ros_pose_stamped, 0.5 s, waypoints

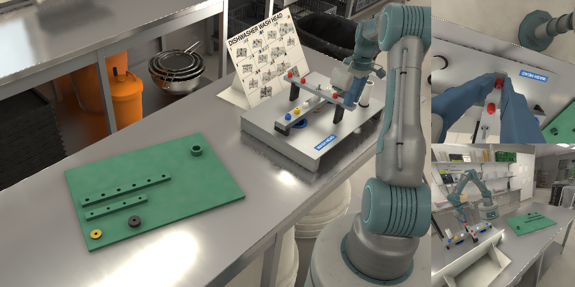R 553 -312 171, -4 11 -99, -33 94 11, 16. Base. Camera -402 640 1041, 69 -32 -64, -42 -91 1
pose: {position: {x: 0.5533, y: -0.3115, z: 0.1707}, orientation: {x: 0.169, y: -0.984, z: -0.056, w: 0.012}}
gripper: {position: 0.0159}
base: {forward: 0.0000, left: 0.0000, turn_left: 0.000}

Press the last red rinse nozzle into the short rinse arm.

pose: {position: {x: 0.5536, y: -0.3112, z: 0.1685}, orientation: {x: 0.169, y: -0.984, z: -0.056, w: 0.013}}
gripper: {position: 0.0298}
base: {forward: -0.0001, left: 0.0004, turn_left: 0.000}
